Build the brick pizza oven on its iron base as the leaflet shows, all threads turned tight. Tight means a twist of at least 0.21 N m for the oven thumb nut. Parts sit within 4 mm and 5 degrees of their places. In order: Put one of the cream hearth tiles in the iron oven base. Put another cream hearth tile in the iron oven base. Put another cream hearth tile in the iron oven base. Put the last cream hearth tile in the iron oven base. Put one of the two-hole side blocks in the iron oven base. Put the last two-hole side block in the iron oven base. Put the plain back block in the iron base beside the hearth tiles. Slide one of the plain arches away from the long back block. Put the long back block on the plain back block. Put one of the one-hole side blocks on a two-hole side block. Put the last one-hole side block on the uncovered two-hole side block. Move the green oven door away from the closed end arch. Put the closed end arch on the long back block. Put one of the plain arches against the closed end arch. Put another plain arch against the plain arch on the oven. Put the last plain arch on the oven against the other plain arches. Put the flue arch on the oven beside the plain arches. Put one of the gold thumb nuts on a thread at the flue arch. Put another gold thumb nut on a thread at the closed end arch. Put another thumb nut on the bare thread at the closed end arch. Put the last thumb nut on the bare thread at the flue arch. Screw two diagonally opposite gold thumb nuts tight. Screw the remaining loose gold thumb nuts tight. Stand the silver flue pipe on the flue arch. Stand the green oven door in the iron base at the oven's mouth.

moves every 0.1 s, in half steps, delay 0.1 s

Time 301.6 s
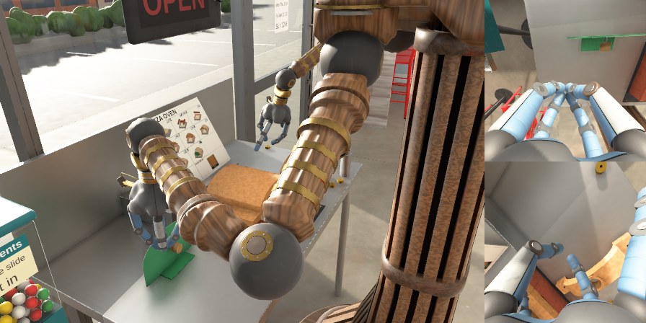C525 R524660640477597512586526456016t500482679i646500657m500518679r355500658e625539661 L445645441500600500475500597005t500512679i513500680m500488679r486500680e507592359

hold
hold
hold
hold
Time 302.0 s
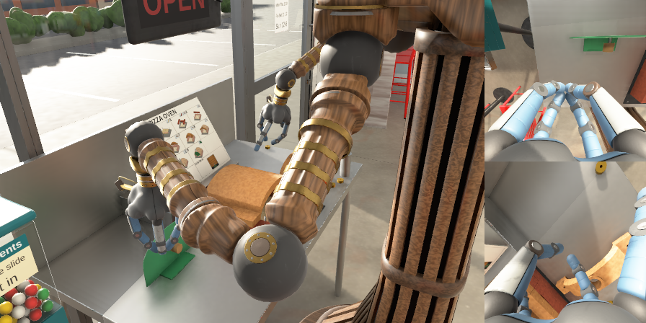C525 R524660640477597512586526456016t500482679i646500657m500518679r355500658e625539661 L445646440500600500474500597005t500512679i513500680m500488679r486500680e508592359

hold
L504498502
hold
hold
hold
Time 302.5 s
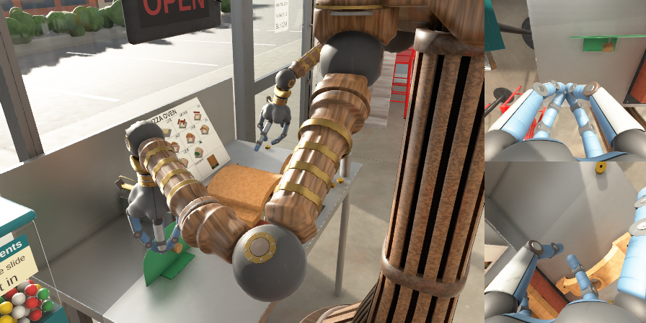C525 R524660640477597512586526456016t500482679i646500657m500518679r355500658e625539661 L445646440500600500474500597005t500512679i513500680m500488679r486500680e508592359

B497500500
B485500500
B470500501
B456501501
B448501501
